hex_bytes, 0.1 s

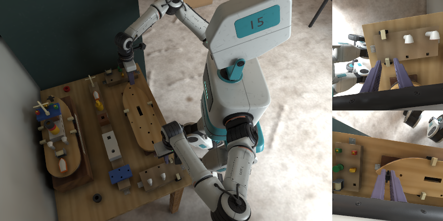R -178 900 762, 0 100 0, 38 0 -92, 12. L 23 945 358, 1 100 0, -92 1 -38, 34. Base. Camera 1011, 0 84 54, 100 0 0

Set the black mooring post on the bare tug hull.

7CE7F9826800800800FF1800800800800800800BC3800800800
